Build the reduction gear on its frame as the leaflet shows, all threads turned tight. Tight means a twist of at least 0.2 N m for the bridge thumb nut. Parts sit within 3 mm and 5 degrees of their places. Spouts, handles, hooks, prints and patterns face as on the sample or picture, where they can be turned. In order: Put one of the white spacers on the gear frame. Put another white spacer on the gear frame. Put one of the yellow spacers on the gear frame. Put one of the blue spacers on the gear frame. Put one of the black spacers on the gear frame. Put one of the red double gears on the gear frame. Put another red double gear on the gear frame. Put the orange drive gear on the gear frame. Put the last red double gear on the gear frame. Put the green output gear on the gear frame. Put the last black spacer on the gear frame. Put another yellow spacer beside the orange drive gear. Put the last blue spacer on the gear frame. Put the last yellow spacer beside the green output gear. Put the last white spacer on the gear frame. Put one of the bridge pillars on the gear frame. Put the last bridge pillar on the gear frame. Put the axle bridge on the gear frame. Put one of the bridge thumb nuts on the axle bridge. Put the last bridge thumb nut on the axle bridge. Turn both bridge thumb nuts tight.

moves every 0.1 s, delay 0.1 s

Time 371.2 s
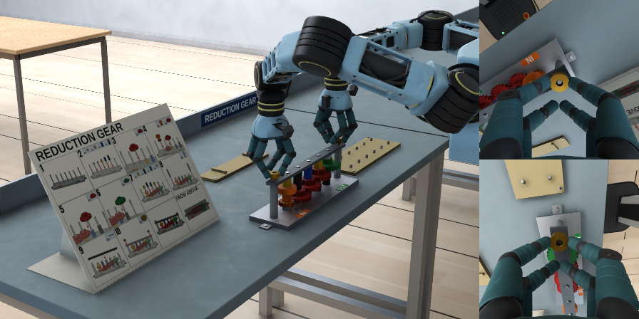C520 R560653715500600500567500426019t519483631i519518631m481508627r481494627e629589748 L518653658500600500406500466019t519518631i519482631m481493628r481507628e539569590

R499499511500571500500 L512499498500570500500m500504498r500496498e497509493
R501499511500571500500 L511499496500570500500e498508492
R504499511500572500500 L510499494500569500500e498508491
R506499510500572500500 L509499492500569500500e500502492
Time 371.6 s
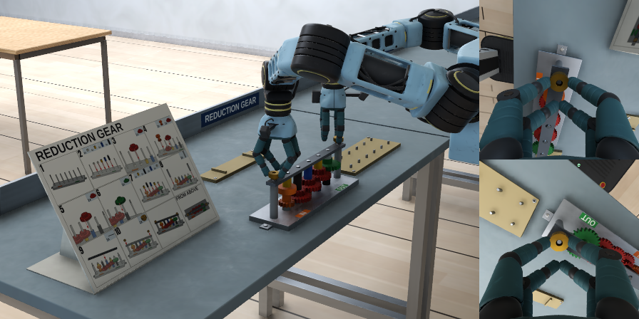C520 R559653719500600500486500401019t518483631i519518631m481507627r481494627e630588749 L522653657500600500413500549019t519518631i519482631m481494627r481506627e538571587

R508499509500571500500 L507499490500569500500e501500493
R510499507500571500500 L504499489500570500500
R511499505500571500500e507494503 L502500489500570500500e503497493
R512499503500571500500e507493503 L500500489500570500500
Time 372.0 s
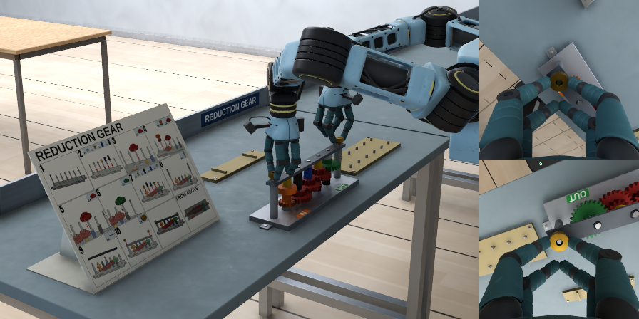C520 R562653722500600500415499447019t518483631i519518631m481507627r481494627e633587750 L524653654500600500480500598019t519518631i519482631m481494627r481506627e538572583

R512499500500571500500e507493503 L498499490500569500500e502498494
R512499497500571500500e506495502 L495499490500569500500e501499496
R511499495500571500500e505496502 L493499492499570500500
R510499493500572500500e503495500 L492499494500570500500e500500498
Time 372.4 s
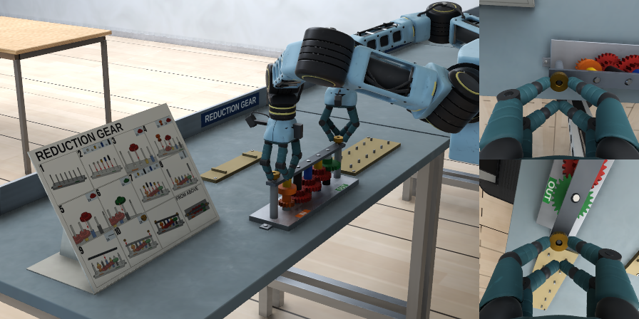C520 R565653723499600500405499531019t518483631i519518631m481507627r481494627e636584751 L523653650500600500561500579019t519518631i519482631m481494627r481506627e539571580

R508499491499572500500e501494499 L491500496500570500500e500500501
R507499490499571500500e499493498 L490499498500570500500
R504499489499571500500e497494497 L490499500500570501500
R502499489500571500500e494493495 L490500503500569500500e498500507
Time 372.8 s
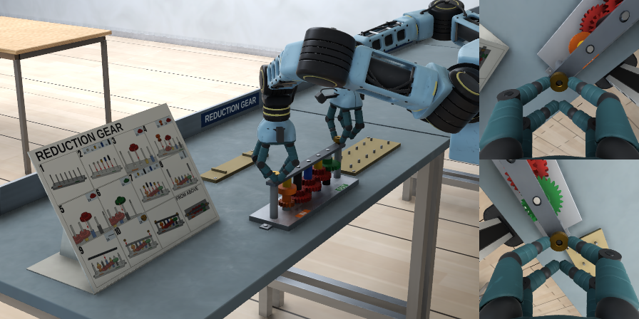C520 R568653720500600500464500593019t518483631i519518631m481507627r481494627e637582751 L520653649500600500600500506019t519518631i519482631m481494627r481506627e539571579

R499499489500572500500e492494494 L491500505500569500500
R498499490500567500500e491494493 L493499506500566500500
R498499493500547500500 L496499505500546501500
R499499497500524500500 L499499503500523501500
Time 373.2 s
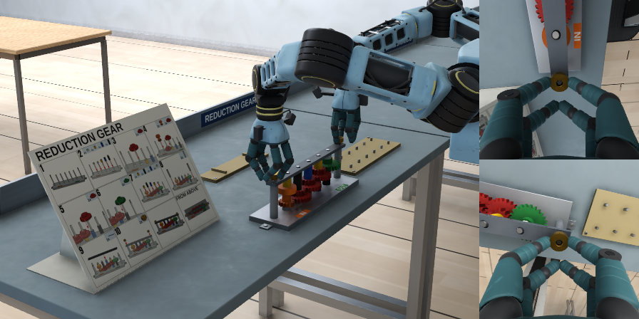C520 R568653716500600500547500588019t518483631i519518631m481507627r481494627e635579750 L516653650500600500571500429019t519518631i519483631m481494627r481506627e538572581

hold
L501499500500501500500
hold
hold
R502499500500498500500t500508497i499488496m500498499r500502499 L501500499500498500500t500493498i500512496m500503499r500497499
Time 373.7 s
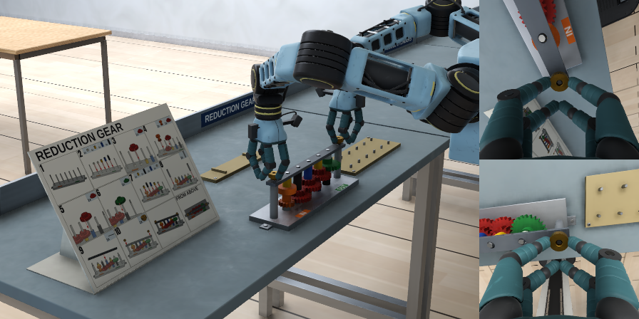C520 R568653715500600500565500576019t518483631i519518631m481507627r481494627e634579749 L516653651500600500555500416019t519518631i519483631m481494627r481506627e538573582

R502499501500493500500t500503499i500496499m500499500r500501500 L502500499500493500500t500497499i500504499m500501500r500499500
R503499504500473501500t500499500i500501500m500501500r500499500 L504499497500473500500t500501500i500499500m500499500r500501500
R505499507500451501500t500497500i500503500m500503500r500497500 L507499494500452500500t500503500i500497500m500497500r500503500
R505500510500436500500t500495500i500505500m500505500r500495500e506506505 L510499494500437500500t500505500i500495500m500495500r500505500
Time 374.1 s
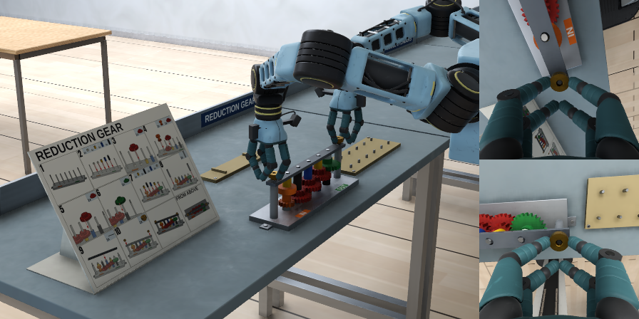C520 R568653716500600500556500583021t518482631i519519631m481508627r481493627e634579749 L516653650500600500564500423021t519519631i519482631m481493628r481507628e538572582

R503500511500430500500t500494499i500506499m500511502r500488502e505505504 L512500495500432500500t500507500i500493500m500488502r500512502
R500500511500429500500t500495500i500505500m500512503r500487503e503506503 L512499498500430501500t500503500m500487503r500513503
R498499511500429500500t500498500i500501500m500510503r500489503e501506502 L512499500500430501500i500498500m500489503r500511503
R496499510500429500500m500507502r500493502 L512499502500430500500
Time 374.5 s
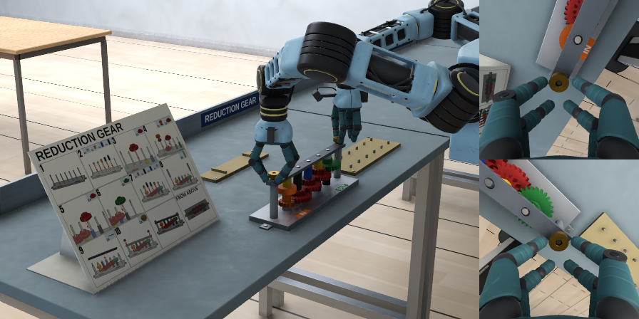C520 R568653719500600500478500597033t518476631i519524631m481516628r481484629e636581751 L519653649500600500600500492033t519525631i519476631m481484629r481516629e540569581

R493499508500429500500t500501500i500499500r500496501 L511499504500430500500m500496501r500504501
R492500506500429500500m500503501 L510499506500430500500e503489512
R490500504500429501500 L508500508500430500500e500497510
R490500501500429501500r500499500e491505496 L506500509501430500500e499499510
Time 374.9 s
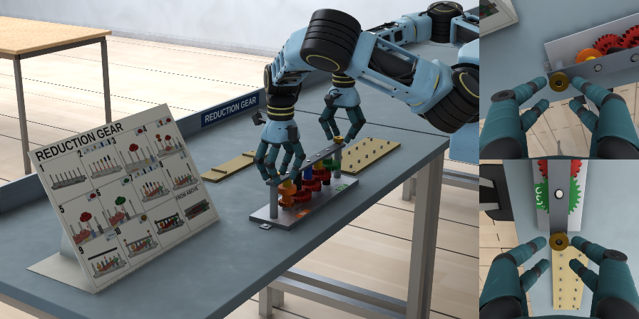C520 R566653723500600500411500546032t518476631i519524631m481523630r481477631e636584752 L523653650500600500571501570033t519524631i519475631m481477631r481523631e542564584

R490499499500429500500e490504495 L504500510501430500500m500499500r500501500e497503509
R490499496500429500500e489504494 L502499511500430500500e498501511
R491500494500429500500e489505494 L500499511500430500500e496505511
R493500492500429500500e490505495 L497499510500430500500e497503512
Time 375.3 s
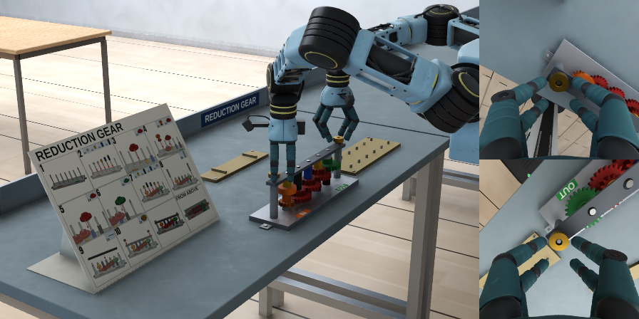C520 R562653723500600500408500461032t518476631i519524631m481524631r481477631e633586750 L524653654500600500492500600033t519524631i519475631m481476631r481524631e541564587

R495499491500429501500e491504495 L495499509500429501500e496505509
R497499490500429501500e493504496 L493500507500430500500e498502510
R499500489500429500500e494504496 L492499505500430500500e497505507
R501500488500429500500e495504497 L491499503500430500500e498503506
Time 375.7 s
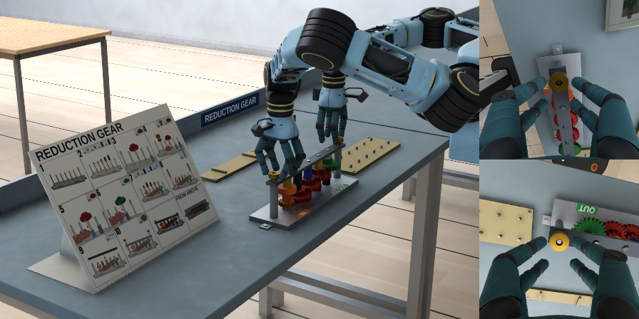C520 R560653720500600500471500404032t518476631i519524631m481524631r481476631e630587749 L522653657500600500419500559033t519524631i519475631m481476631r481524631e540565590

R503499488500429500500e497504498 L490499501500430501500e498505503
R506499489500429500500e500503500 L490499499500430501500e498504502
R509499491500429500500e502503501 L491499496500430501500e500500502
R510499493500429500500e504503503 L492499494501430500500e499501498
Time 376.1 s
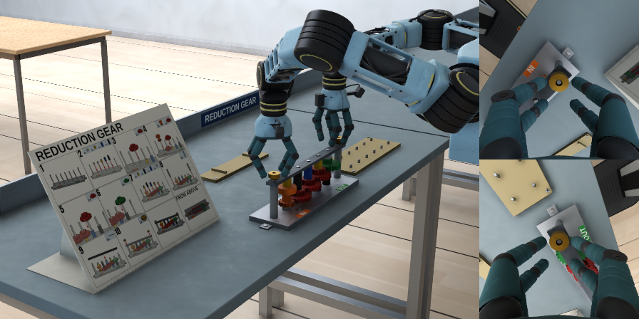C520 R560653716500600500555500417032t518476631i519524631m481524631r481476631e629588748 L518653658500600500403500477033t519524631i519475631m481476631r481524631e540566591

R511500495500429500500e505503504 L493500492501430500500e500501497
R512500497500429500500e506503505 L495500490500430500500e501498497
R512500499500433500500e507503505 L497499490500434500500e503494499
R509499500500454500500e506502504 L499499493500454500500
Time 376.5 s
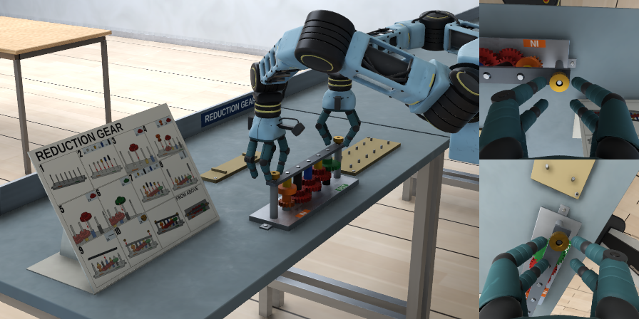C520 R563653714500600500599500489032t518476631i519524631m481524631r481476631e631589749 L515653655500600500455500411033t519524631i519475631m481476631r481524631e540566590

R505500500500477500500e502500501 L500499497500477500500
hold
hold
R501499500
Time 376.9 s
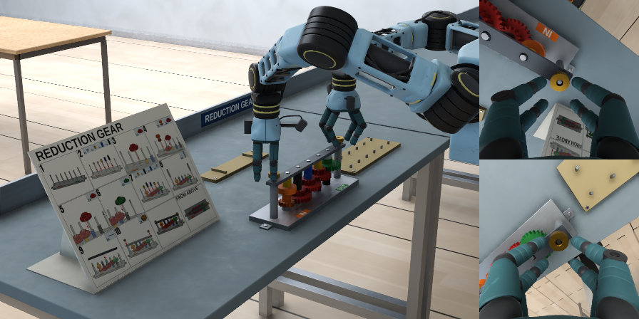C520 R565653714500600500595500530032t518476631i519524631m481524631r481476631e632589750 L515653654500600500494500400033t519524631i519475631m481476631r481524631e541565589

Rt500505500i500495500m500495500r500504500 Lt500495500i500506500m500505500r500495500
R501499500499502500500 L502499499500502501500
R501499500499503500500t500505500i500495500 L502499499500504501500t500495500i500506500m500505500r500495500
Rt500505500i500495500m500495500r500504500 Lt500495500i500505500m500505500r500495500
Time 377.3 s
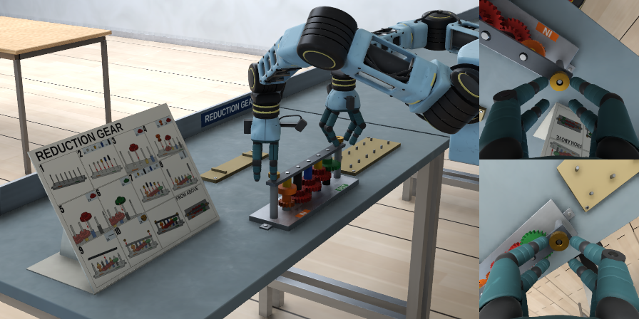C520 R565653714500600500596500529026t518479631i519521631m481521631r481479631e632589750 L515653654500600500493500400026t519521631i519479631m481479631r481521631e541564589

R500499500500505500500r500504500 L502500501500506500500t500497500i500505499m500504499r500496499
R497499500500525500500t500499500i500499500 L503500504500525500500t500495498i500510496m500509497r500491497
R494499500500547500500t500503499i500494498m500496499r500503499 L504500507500547500500t500491497i500516494m500513495r500487495
R491500501500564500500t500507497i500489496m500492497r500508497e492500495 L506500508499563500500t500491496i500515494
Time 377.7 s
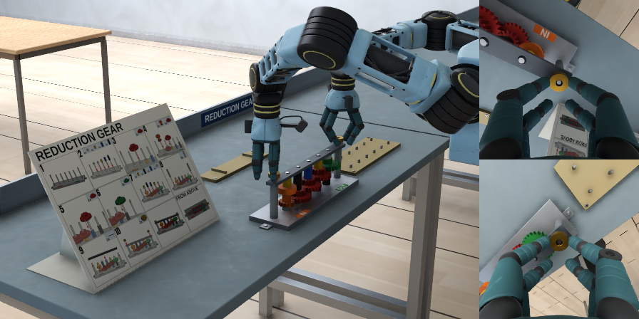C520 R565653714500600499598500519022t518481631i519519632m481517631r481483631e632589750 L515653654500600500482500402020t519518631i519482631m481484630r481516630e541565589

R491500502500569500500t500511496i500484494m500487495r500512495e492497494 L508499508499569500500t500490496i500516494m500509496r500491496e494511502
R491499504500571500500e493496495 L510499507500570500500m500505498r500495498e494512500
R493499506501571500500i500484494e495498496 L511499505500570500500t500490497e495511498
R495499508501571500500r500503499e497498497 L512499502500570500500m500503499e496510497
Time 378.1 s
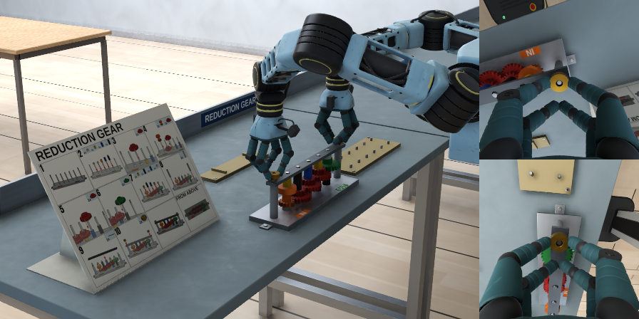C520 R561653715500600499581499442019t518483630i519518631m481506627r481492627e630589749 L517653657500600500416499445019t519518630i519483631m481494627r481507627e539568590

R496499510500571500500e499498499 L513499500500570500500
R499499511500571500500e500499500 L513499497500570500500
R501499511500571500500e502497501 L512500495500570500500
R503499511500571500500e503498502 L511500493500571500500
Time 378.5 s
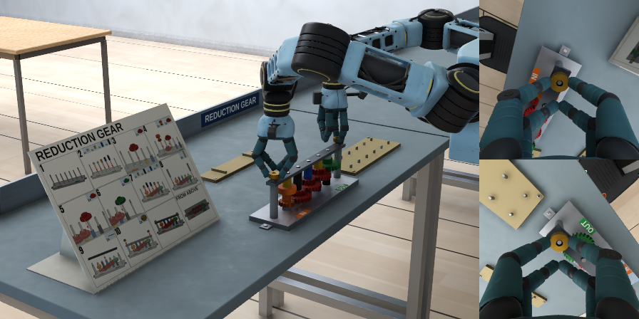C520 R560653718500600499507499400019t518483630i519518631m481506627r481493627e630588748 L521653658499600500404499528019t519518631i519483631m481493627r481506627e538571587

R505499510500571500500e505496503 L509499491499570500500e501499494
R508499509500571500500e506496504 L507499490499570500500e502498494
R510499507500571500500e507496504 L505499489499570500500e502498493
R511499505500571499500e507496504 L502500488500570500500e503497492
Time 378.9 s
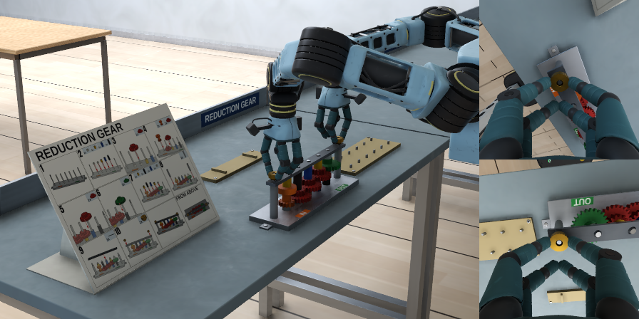C520 R561653722500600499428499430019t518483630i519518631m481506627r481493627e632586750 L524653655499600500459500591019t519518631i519483631m481493627r481506627e538572584

R512499503500571499500e507496504 L500499488500570500500e502500492
R512499501500571499500e507495503 L498499489499570500500e502498494
R512499498500571500500e507495503 L496499490499571500500e501500495
R511499496500571500500e506494502 L494499492499571500500
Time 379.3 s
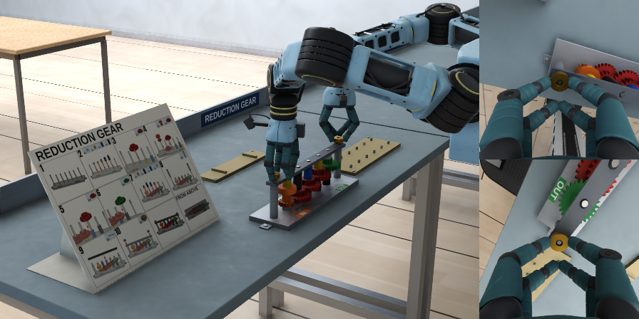C520 R564653723500600499401500510019t518483630i519518631m481506627r481493627e635585751 L524653651500600500543500590019t519518631i519483631m481493627r481506627e539571581

R511499494500571500500e503494501 L492499493500570500500e501500498
R509499492500571499500e501494499 L491500495500570500500e500500501
R507499491500571499500e499494498 L490499498500570500500e499502502
R505499489500571500500e496494497 L490499501499571500500e498503505
